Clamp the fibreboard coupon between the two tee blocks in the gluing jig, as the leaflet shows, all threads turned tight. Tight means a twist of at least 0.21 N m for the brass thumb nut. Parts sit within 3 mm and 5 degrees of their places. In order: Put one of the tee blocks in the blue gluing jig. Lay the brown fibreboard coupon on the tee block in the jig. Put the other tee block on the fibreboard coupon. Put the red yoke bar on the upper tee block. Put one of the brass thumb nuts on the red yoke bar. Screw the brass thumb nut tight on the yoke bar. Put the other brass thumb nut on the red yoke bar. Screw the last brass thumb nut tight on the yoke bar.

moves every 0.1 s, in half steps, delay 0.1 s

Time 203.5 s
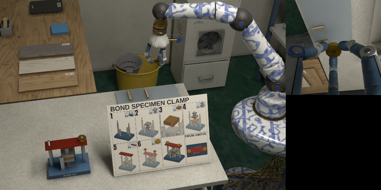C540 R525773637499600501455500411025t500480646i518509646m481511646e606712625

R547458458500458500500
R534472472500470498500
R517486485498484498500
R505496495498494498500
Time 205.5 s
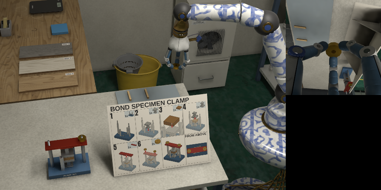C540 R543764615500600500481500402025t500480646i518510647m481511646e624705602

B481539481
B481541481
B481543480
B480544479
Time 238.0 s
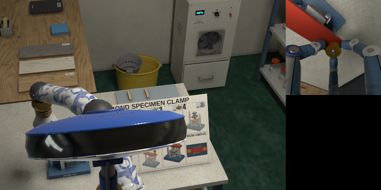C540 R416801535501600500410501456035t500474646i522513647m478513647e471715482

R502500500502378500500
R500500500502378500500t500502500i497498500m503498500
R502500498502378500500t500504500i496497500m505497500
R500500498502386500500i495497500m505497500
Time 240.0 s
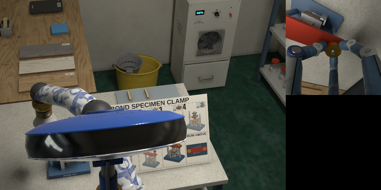C540 R416802535500600500400500500026t500479646i519509646m483511647e470715480

R500498502500622502500
R500498502500622502500
R500498502500622502500
R500498502498622502500
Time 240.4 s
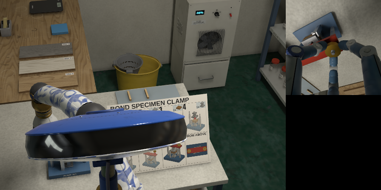C540 R416802536500600500437500578026t500478646i519509646m483510647e466714476

R500498500498622502500t500508497i488498495m510493495
R500498500498622502500
R500498500500622502500
R500498500500622502500
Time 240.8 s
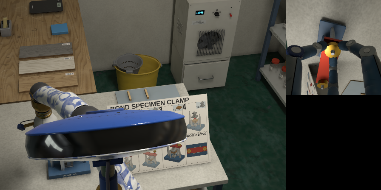C540 R416802536500600500521500598026t500478646i518509646m482510647e462715473

R500498500498622502500
R500498500498622502500
R500498500500622500500
R500498500500622500500
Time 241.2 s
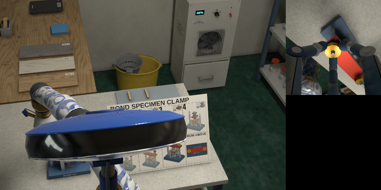C540 R416802536500600500589500546026t500478646i517510646m482510647e458716470

R500498500500622502500t500506498i492497497m508494496
R500498500500620502500t500502499i497499499m503498499e473508481
R498498500500612502500t500499500i501500500m499500500
R498498500500572502500t500498500i501501500m499500500
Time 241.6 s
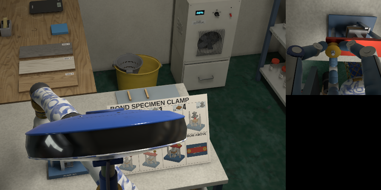C540 R416802536501600500592499460026t500479646i518510647m481511647e453717467

R500498500500528500500t500497500i501501499m498500499
hold
R500500500500500500500t500499500m499500500
R500500500500492500500t500501500i500501500
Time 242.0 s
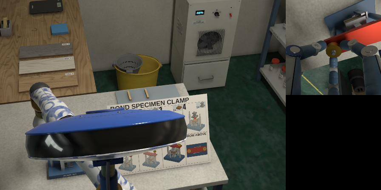C540 R416802536501600500574500433032t500476646i520511646m479512647e451718465

R500500500500452500500t500501500
R500500500500406498500
R502498500500382498500
R500498498502378500500t500499500i501500500m499501499
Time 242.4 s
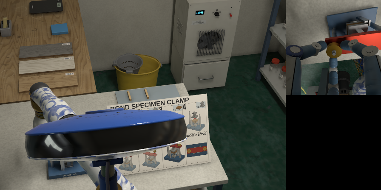C540 R416802536501600500592499462032t500477646i520512646m479512647e453717467

R500500498502378500500
R500500500502376500500
R500500502502376498500
R500498500502378498500t500499500i501500500
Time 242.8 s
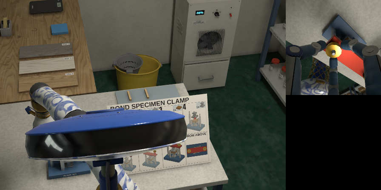C540 R416802535500600500588500548034t500476646i521512646m478513646e458715470

R500498500500378498500t500499501
R502500500500378500500
R502500500502378500500
R500500498502378500500
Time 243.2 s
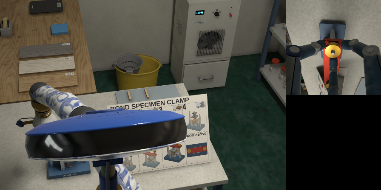C540 R416802536500600500518500598035t500475647i522512646m478513646e462715473

R500500500502378498500
R500500502502378498500
R500500500502378498500
R500500498502378500500
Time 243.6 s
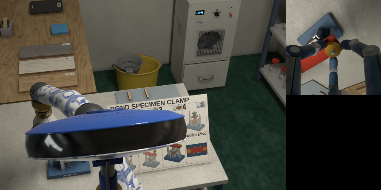C540 R416802536500600500435500576035t500475647i522512646m478513646e466714476

R500500500500378500500
R502500500502376498500
R500500500502376498500
R500498498502378498500
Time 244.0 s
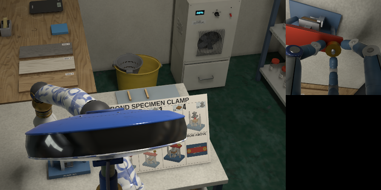C540 R416802536500600500400500497035t500475647i522512646m478513646e470715480

R500500500502378500500
R502500500502378500500
R502500500502378500500
R500500498502378498500t500503500i498499500m502499500
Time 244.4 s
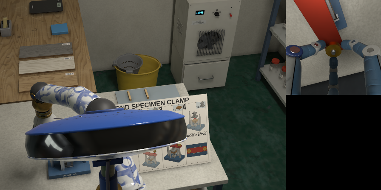C540 R416802536500600500440500420035t500475647i522512646m478513646e473716483

R500500500502378498500t500505500i496498500m503498500
R500500500502386500500t500505500i496498500m503498500
R500500500500426500500t500505500i498499500m504498500
Rt500501500i501500500m504498501
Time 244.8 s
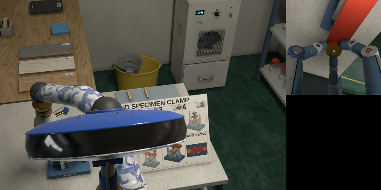C540 R416802536500600500522500402029t500478647i520511647m480512646e477717487

R498500498t500505498i495497498m505498498
Rt500512494i485492493m513492493
R500500498500508502500t500520490i478488487m521488487
R500500498500546502500t500521489i477487486m523487486
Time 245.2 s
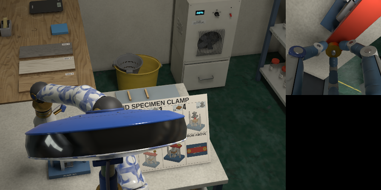C540 R416802536500600500534499406026t500479647i518510646m482511646e477718488

R500498498498588500500t500520490
R500498500498612500500i477489487m521486486
R500498500498618502500i477490487
R500498500498618502500
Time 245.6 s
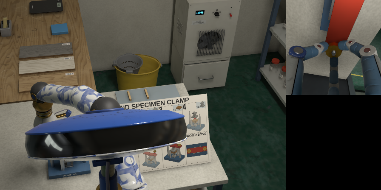C540 R416802536500600499482499402024t500481646i518508646m483512646e475716486

R500498500498616502500
R500498500498614502500i476490487m520484486
R500498500498616502500
R500496500496616501500
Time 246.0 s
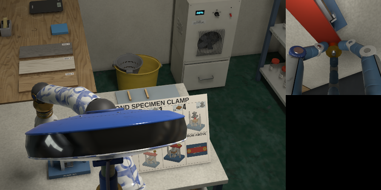C540 R416802535499600500415499448024t500481646i518508646m483511646e472715482

R500498500496616501500
R500498500498616502500
R500498500498616502500
R500498500498616502500
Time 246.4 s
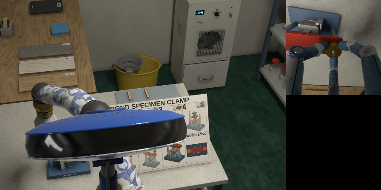C540 R416802535499600500404499529024t500481646i518509646m483511646e469714478

R500496500498616502500
R500496500498616502500i476491486m520484486
R500498500498612502500
R500498500498592502500
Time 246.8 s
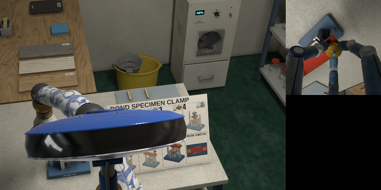C540 R416802535499600500458499591024t500481646i518509646m482511646e465714475

R502496500498572502500
R502496500500562500500
R502496500500562500500
R502496500500560500500
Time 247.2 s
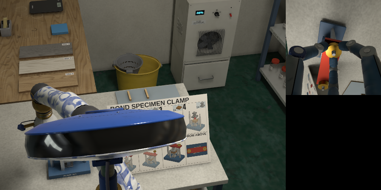C540 R416802535499600501515500599024t500481646i517510646m482511646e463714473

R500496500500560502500
R502496500500560502500
R502496500498560502500
R500496500498560500500
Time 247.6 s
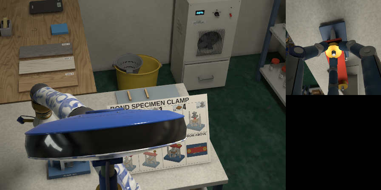C540 R416802535499600501556499583024t500481646i517510646m482511646e461714471

R500496498500560500500
R500496498500560502500
R500496500500560502500t500519491i476490487m520483486
R500496500498560502500
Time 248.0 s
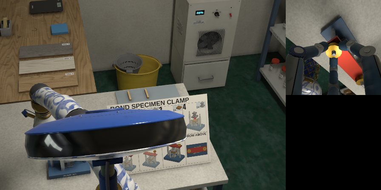C540 R416802535500600501586500551024t500481646i518509646m482511646e458715470

R500496498500560500500
R500496500500560500500
R500496500500562502500i475492486m519481486
R500496500498562502500i473494486
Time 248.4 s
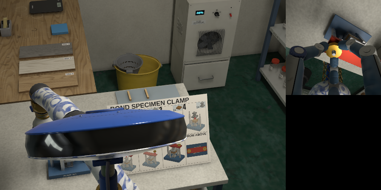C540 R416802535500600501600500510024t500481646i519508646m483512646e456716468

R500496500498558502500t500518491i473495486m517478486
R500496500500546500500
R500500498500494500500i472498486m516476486
Ri471499486m515474485
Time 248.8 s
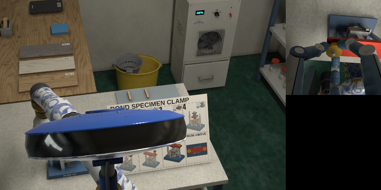C540 R416802535500600500596500471024t500482646i520505646m485515645e454716467

hold
R500498498
Ri473499487
Rt500514493i478497490m515481489
Rt500506498i492499497m506493497
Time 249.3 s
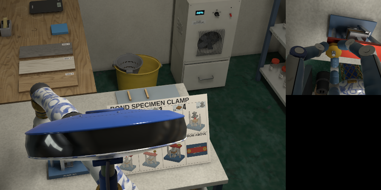C540 R416802536500600500598500481025t500481647i519507646m483514646e455716468

Rt500499500i501500500m499500500
Rt500499500i501501500m499500500
Rt500499500i501501500m498500500
Rt500498500i500502500m498500500
Rt500494500i502504500m495501500
Ri502505499m495501500
R500500500i502506500m497499501
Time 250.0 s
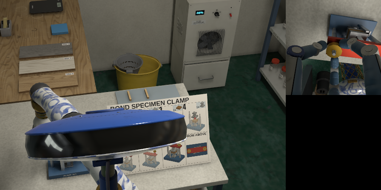C540 R416802535500600500598500480034t500476647i522509646m479515646e455716467

Ri501503500
Rt500499500
Rm500499500
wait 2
R500476500
